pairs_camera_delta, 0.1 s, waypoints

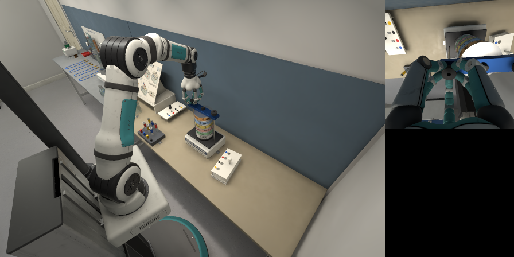R 0 -155 1010, 8 72 69, -24 69 -69, 26, tips 0 -24 145, 19 -7 146, 11 15 146, -12 15 146, -20 -8 146. Base. Camera 1696, -9 -72 -69

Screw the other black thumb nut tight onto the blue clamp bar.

position x=+1 y=-3 z=+1 rotation rx=+0.1 ry=-0.3 rz=-0.6 grip=+2 thumb thumb_x=+0 thumb_y=-1 thumb_z=+0 index index_x=+1 index_y=+0 index_z=+0 middle middle_x=+0 middle_y=+1 middle_z=+0 ring ring_x=+0 ring_y=+1 ring_z=+0 little little_x=-1 little_y=+0 little_z=+0 | base forward=+0 left=+0 turn_left=+0.0
